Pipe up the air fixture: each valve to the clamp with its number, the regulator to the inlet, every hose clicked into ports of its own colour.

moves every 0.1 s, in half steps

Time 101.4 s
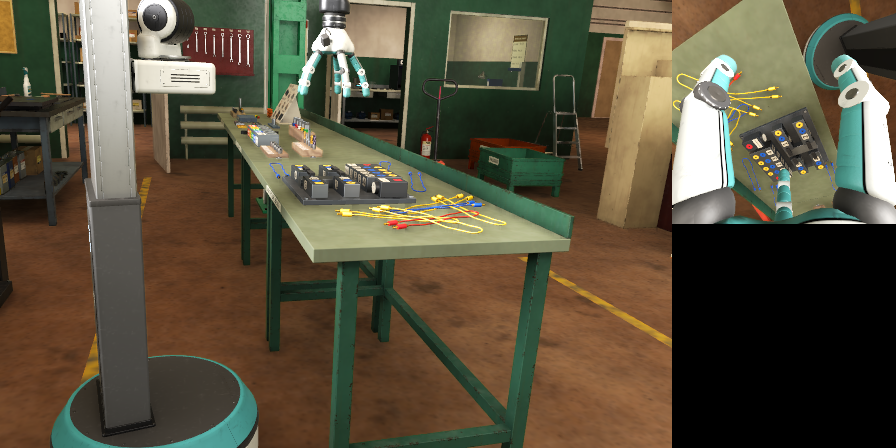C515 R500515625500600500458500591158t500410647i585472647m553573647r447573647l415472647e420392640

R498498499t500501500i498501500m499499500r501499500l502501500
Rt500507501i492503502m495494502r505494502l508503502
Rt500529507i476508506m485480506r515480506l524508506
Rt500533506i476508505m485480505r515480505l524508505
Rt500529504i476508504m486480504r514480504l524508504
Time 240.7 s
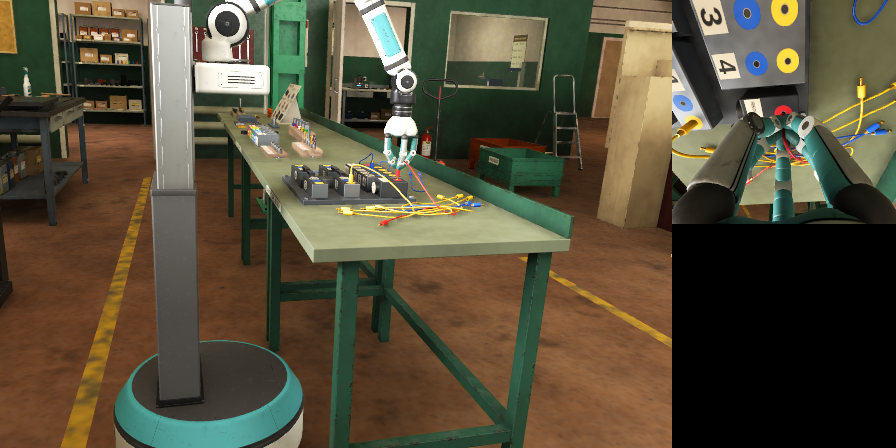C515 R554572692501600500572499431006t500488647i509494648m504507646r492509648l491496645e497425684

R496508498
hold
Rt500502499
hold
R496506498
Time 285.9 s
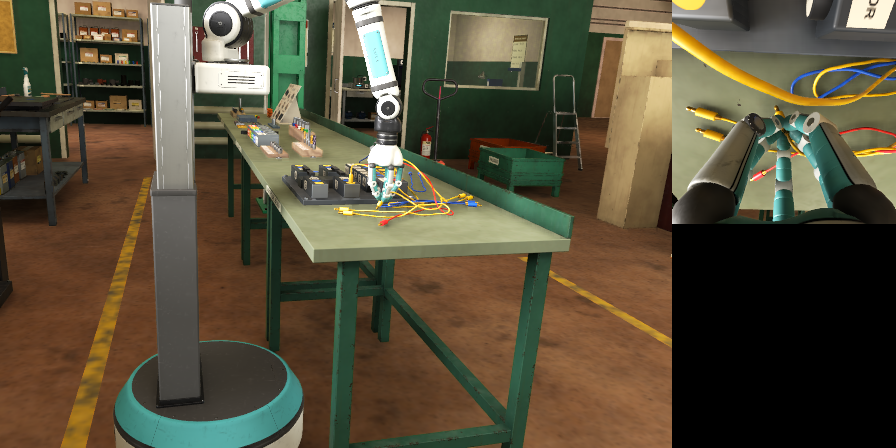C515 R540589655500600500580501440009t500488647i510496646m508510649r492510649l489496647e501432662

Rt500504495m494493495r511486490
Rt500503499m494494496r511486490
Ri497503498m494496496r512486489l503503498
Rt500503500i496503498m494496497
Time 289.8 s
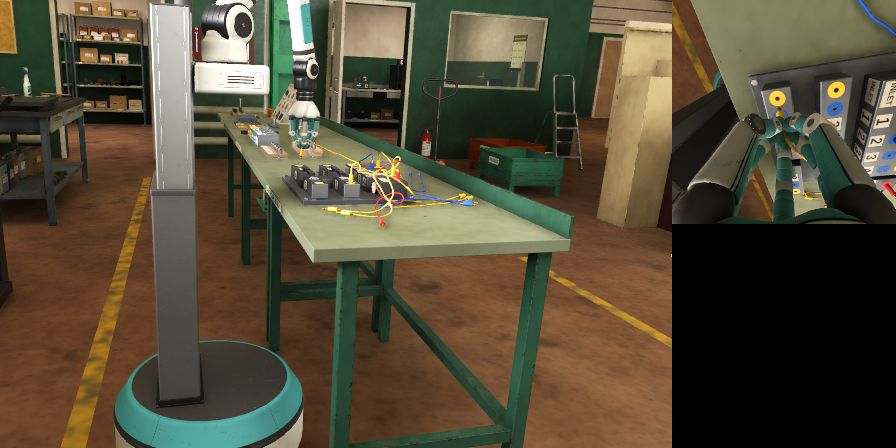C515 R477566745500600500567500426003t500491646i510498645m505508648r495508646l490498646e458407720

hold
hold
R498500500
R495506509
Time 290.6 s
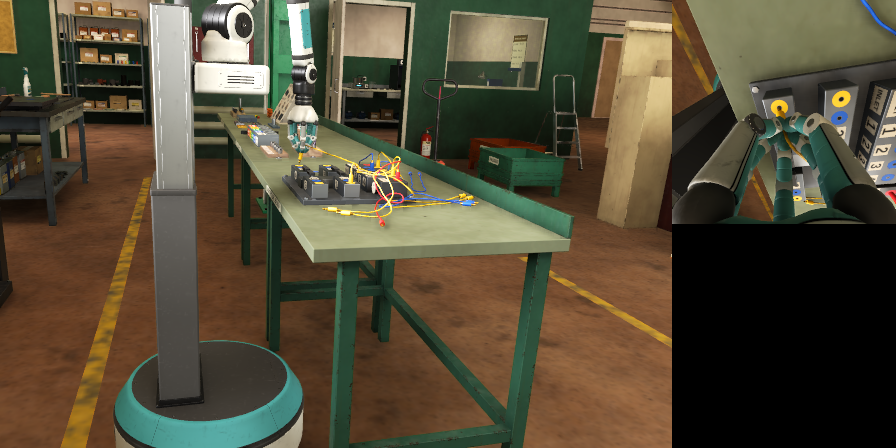C515 R476571747500600499567500426003t500491646i510498645m505508648r495508646l490498646e459410724

R499510492
R499508492
R499506494
R498506496
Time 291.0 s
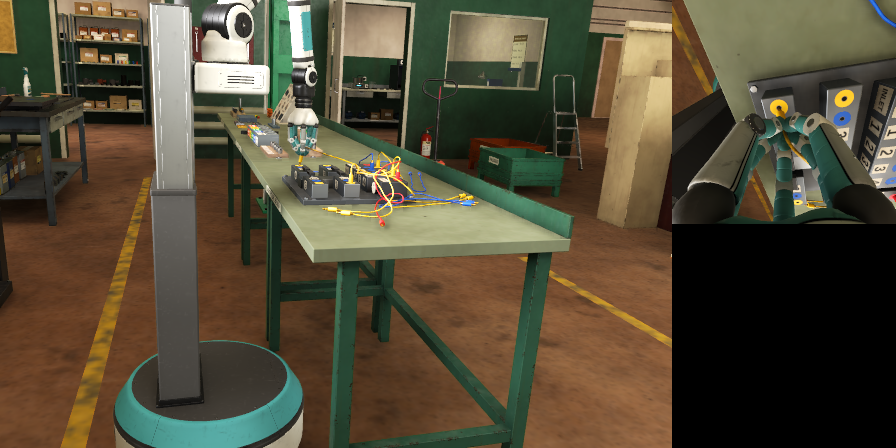C515 R476573746500600500567500426003t500491646i510498645m505508648r495508646l490498646e461411724

R498504498
R496502500
R492500501t500499501r501498501
R492498503r501496501
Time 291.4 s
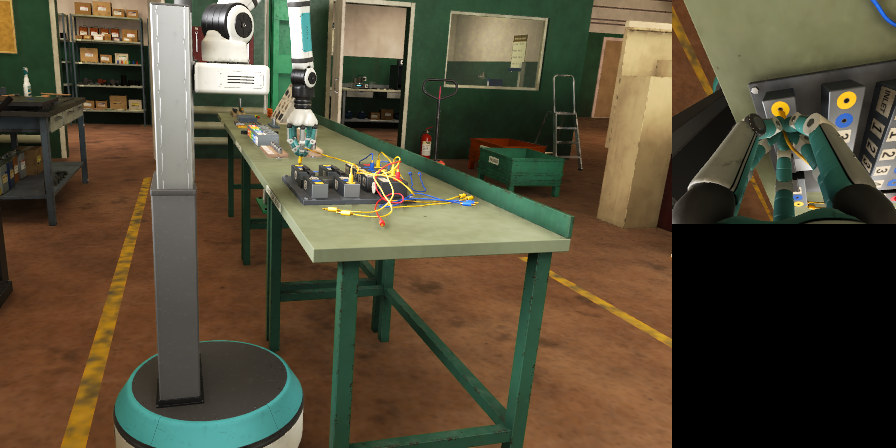C515 R475573747500600500567500426003t500490647i509498645m505508648r495508647l490498646e461412725

R492500503t500498501r502494500
R492502503r503494498
R492504503t500501498r504494496
R494508501t500503497r504496495
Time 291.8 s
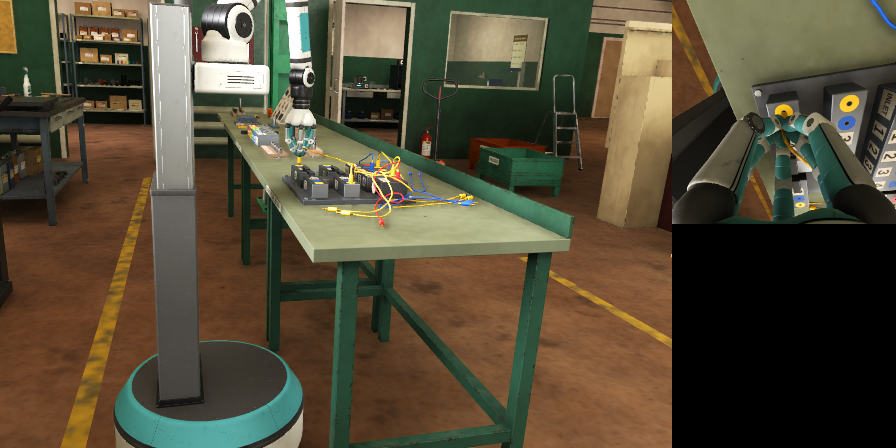C515 R474573748500600500567500426003t500488647i509497645m505506647r494506648l490496646e460412726

R496510500
R498508498
Rt500502500r501500500
Rt500504501r502501500
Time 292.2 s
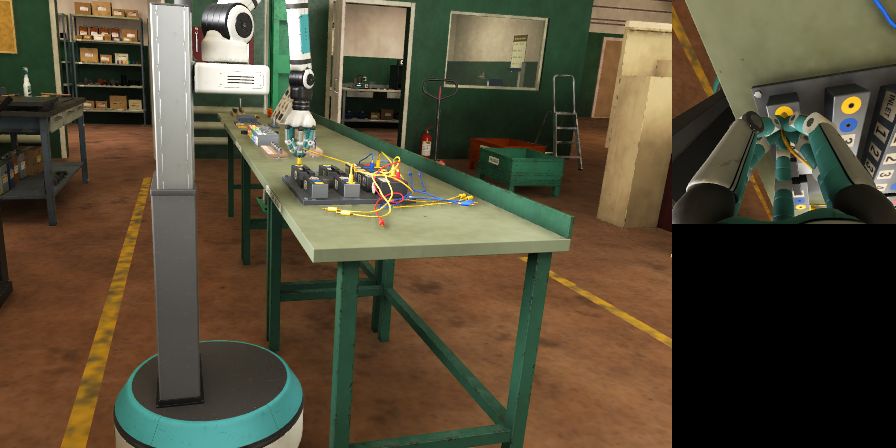C515 R474574748500600500567500426004t500488647i509497645m505507647r494507647l490497646e460413727

Rt500505501r503501500
Rt500506499r503500499
R498510498t500506497m497495497r503499498
R498516498t500506495r504497497l502500499
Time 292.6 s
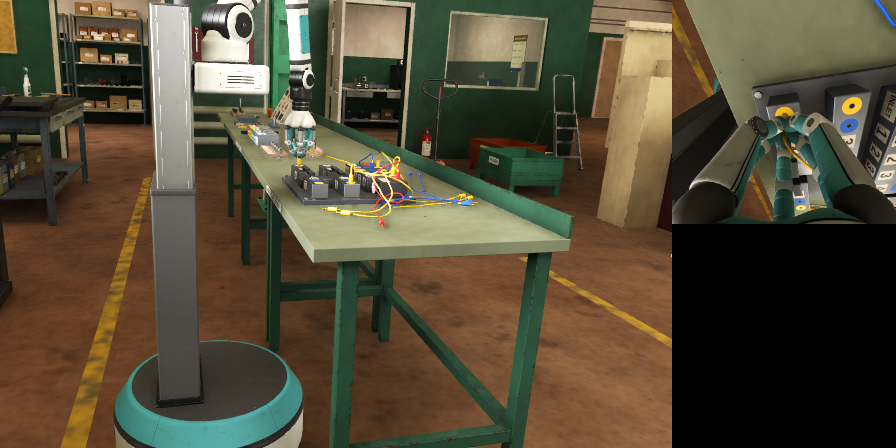C515 R473575748500600500567500426003t500491648i509497645m505508647r494508647l490498646e460413727

R498520498t500505494r504496497
R498524496
R498524498t500499500r502498499
R498520498r502497499
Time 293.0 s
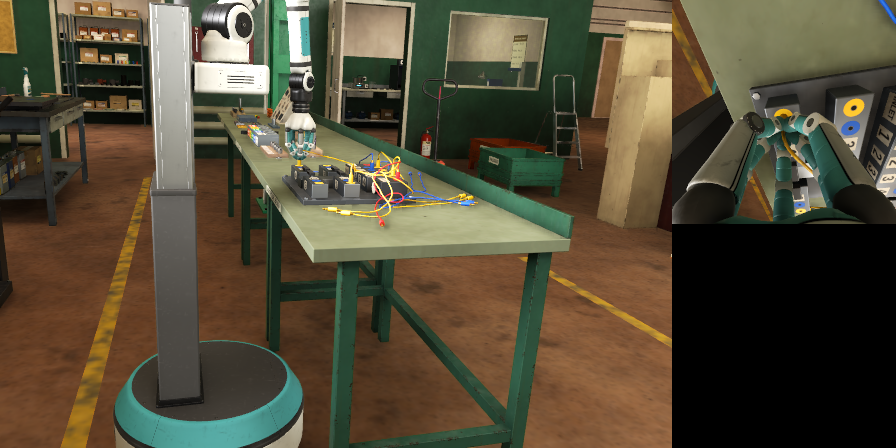C515 R474577748500600500567500426003t500489646i509497645m504507647r494507647l490497646e461415729

R496522498500500500500t500500502r503496499
R496520498r505496499
R496514498t500501501r505495498
R496508498t500502501r506495498
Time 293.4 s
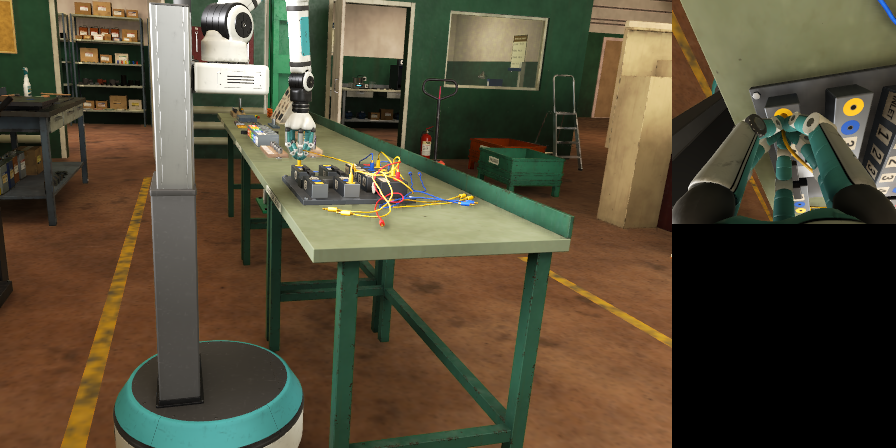C515 R474576748500600500567500426003t500490648i509497645m505507647r495507648l490497646e461415728

hold
Rt500500498r500499498
Rt500500497r500500498
R498510498t500500495r498502499
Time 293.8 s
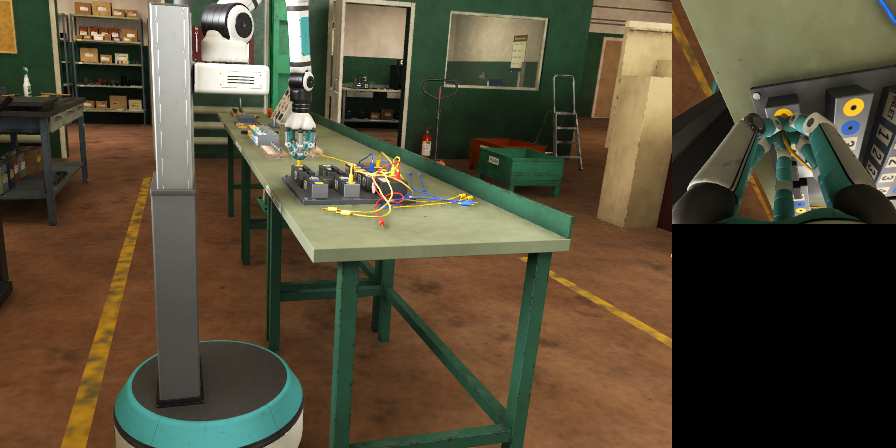C515 R474576748500600500567500426004t500489646i509497645m505508647r494508647l490497646e461415728

Rt500486498i508498500m505507501r494508501l493498501
Rt500485498i510497500m506508501r494509501l490497500
Rt500485498m507508501r495509500
Rt500478501i504499500m507508500r495509501l493498500
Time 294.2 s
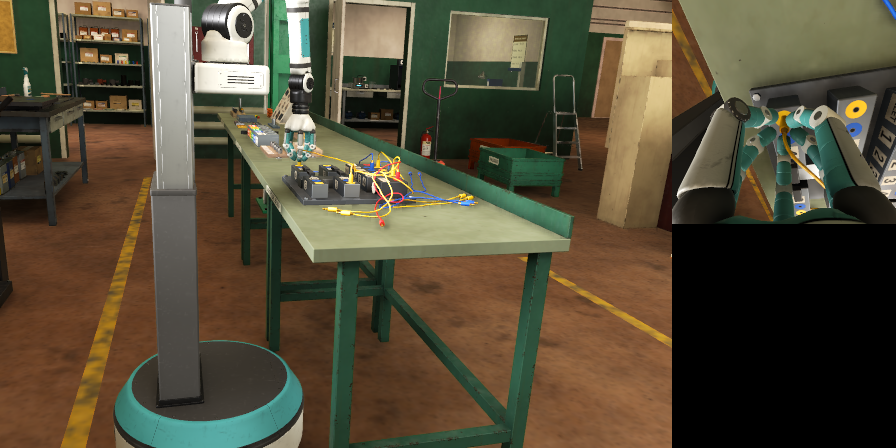C515 R474578748500600500567500426026t500474643i518494645m510514648r489516647l482494646e461415729

Rt500485503i500500501m506508500r497504501l500500501
Rt500491503i498501502m504505500r498502500l503501501
Rt500500501m502502500
R498498498r500500499l503501500
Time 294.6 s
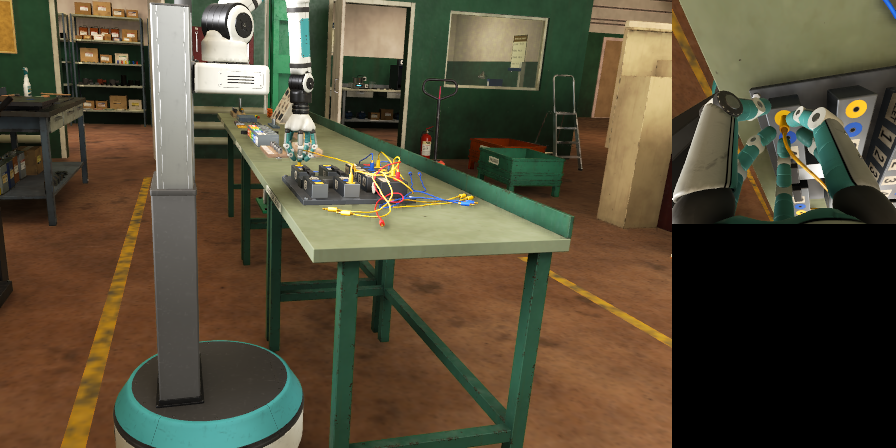C515 R474578748500600500567500426041t500462646i517495647m514520647r486519648l483495647e461415729

hold
Ri499500500
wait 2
R498480500
R498458502
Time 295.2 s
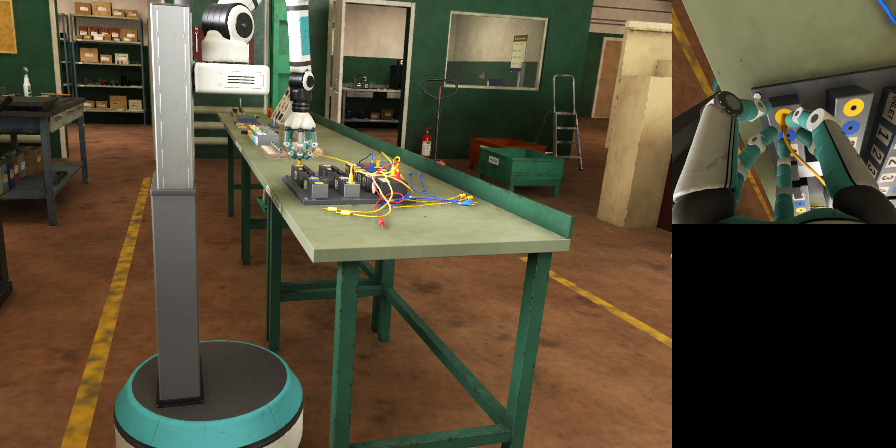C515 R474576748500600500567500426041t500463646i516495647m514520647r486519647l484495647e460414728

R501436508
R506424515
R503424508
R498432496
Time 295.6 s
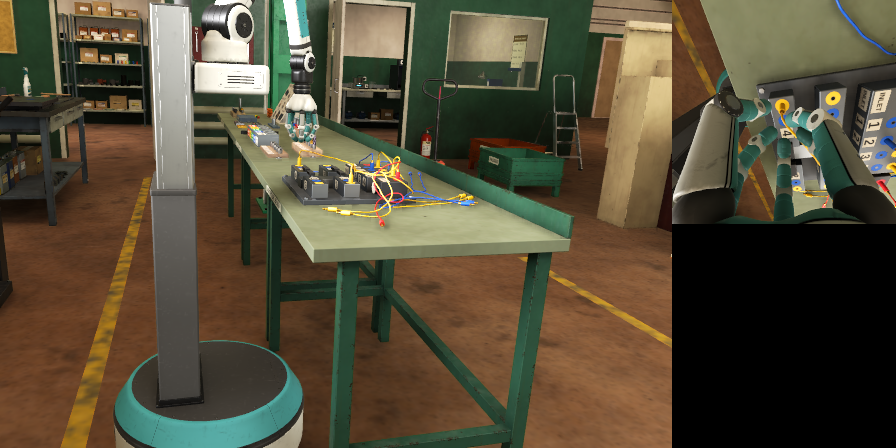C515 R474561750500600500567500426041t500463646i516495647m514520647r486519647l484495647e454404718

R493448487
R492468485
R493486489
hold
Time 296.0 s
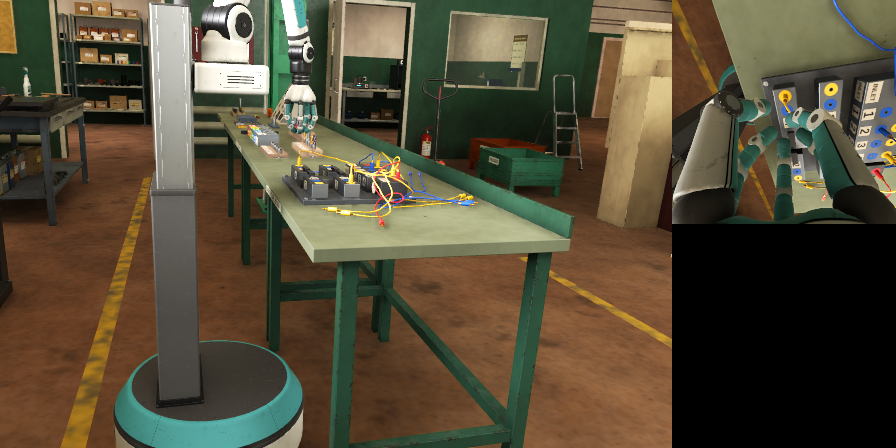C515 R473553748500600500567500426041t500463646i516495647m514520647r486519647l484495647e449398712

hold
R500498498
B501500500
B507503500
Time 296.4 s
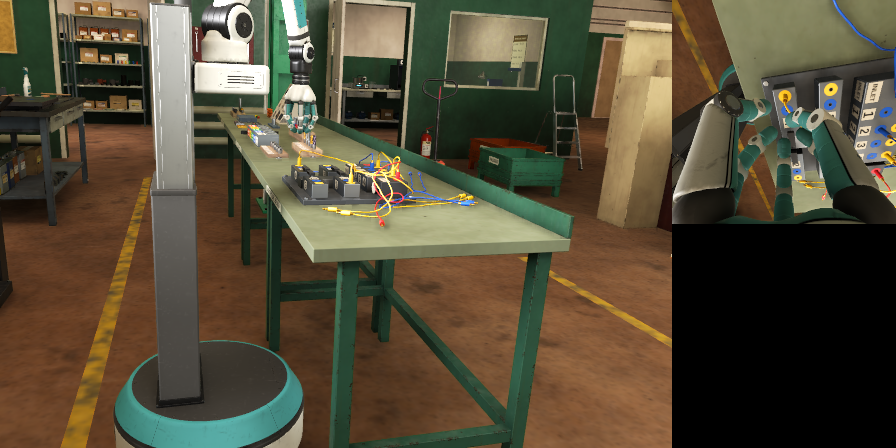C515 R473553748500600500567500426041t500463646i516495647m514520647r486519647l484495647e449398711

B518507500
B526509500
B525509500
B515506499
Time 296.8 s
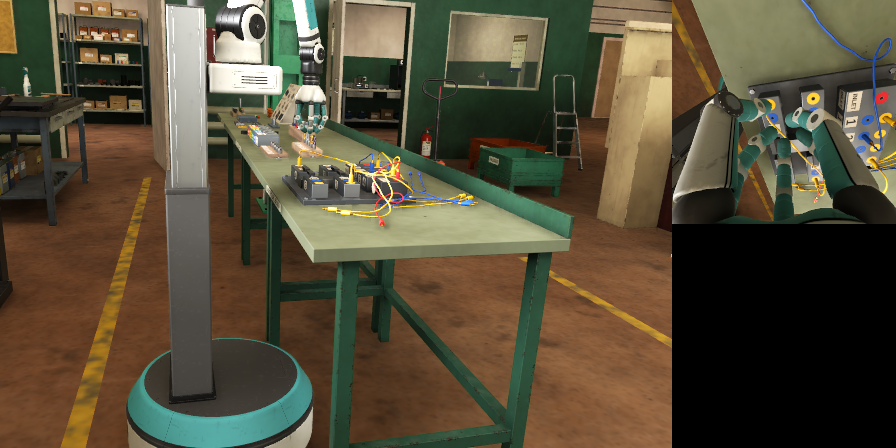C515 R483554755500600500567500426041t500463646i516495647m514520647r486519647l484495647e457398717

hold
hold
hold
hold
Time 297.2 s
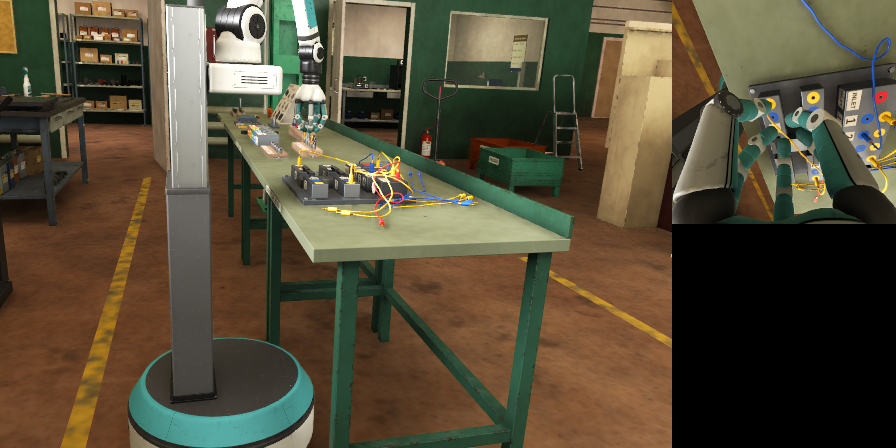C515 R481553754500600500567500426041t500463646i516495647m514520647r486519647l484495647e458398717

hold
hold
hold
hold
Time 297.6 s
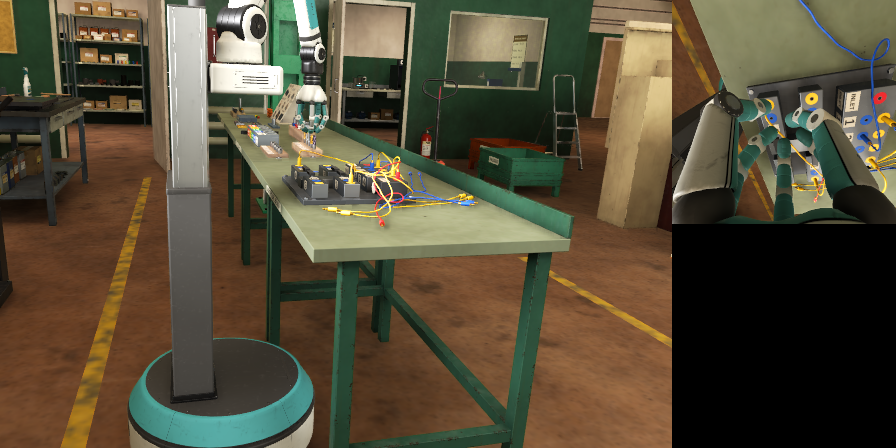C515 R482553755500600500567500426041t500463646i516495647m514520647r486519647l484495647e458398718

R502498496
R525498495
R551498490
R575498462
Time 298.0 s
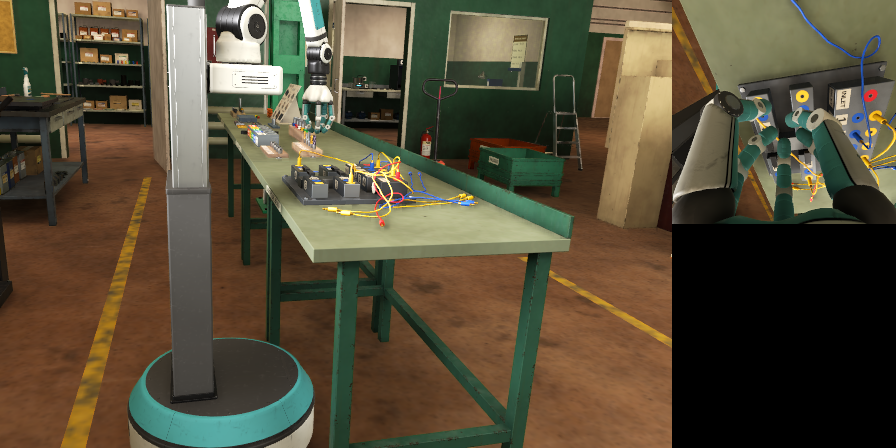C515 R490553753500600500567500426041t500463646i516495647m514520647r486519647l484495647e461399717

R588500431500502500500
R601498423500516500500
R609498430500532500500
R612498434500548500500
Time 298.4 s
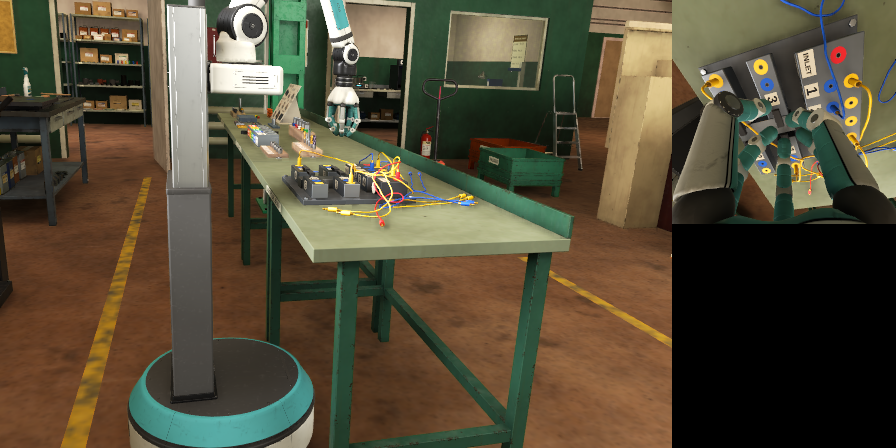C515 R512553738499600501553501416041t500463646i516495647m514520647r486519647l484495647e472400710

R614498434502556498500
R610498436502562498500
R606498437500568500500
R601498439500568500500
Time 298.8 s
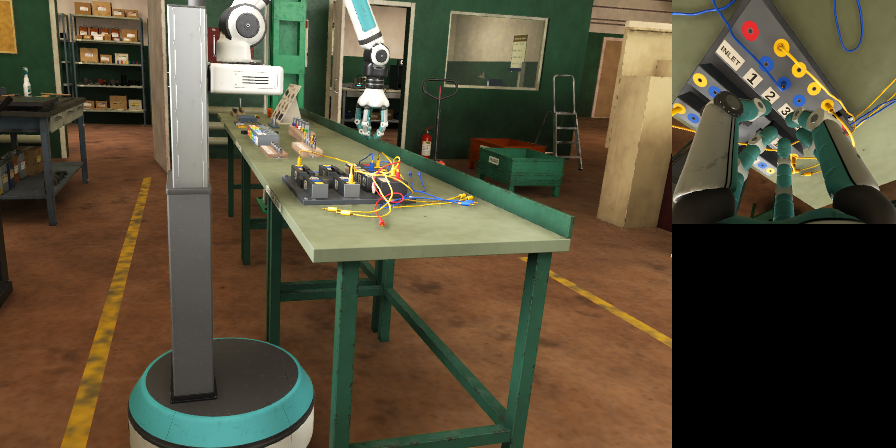C515 R537553724499600503508503400041t500463646i516495647m514520647r486519647l484495647e483405702

R597498442502568498500
R595498444502568498500
R595498444502568498500
R595500444502566496500
